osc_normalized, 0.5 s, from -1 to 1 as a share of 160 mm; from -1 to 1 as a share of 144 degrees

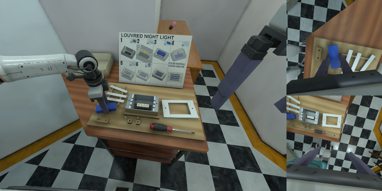R 305 -213 1113, 0 0 -100, 0 -100 0, 128. L 474 219 837, 0 0 -100, 97 25 0, 39. Base. Head 4 48. Camera 149 5 1298, 67 4 -74, 6 -100 0

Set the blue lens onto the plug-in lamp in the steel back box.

[0.000, 0.000, 0.000, 0.000, 0.000, 0.000, -1.00, 0.023, -0.186, 0.401, 0.001, -0.001, -0.022, 0.46, 0.000, 0.000, 0.000, 0.000, 0.000]
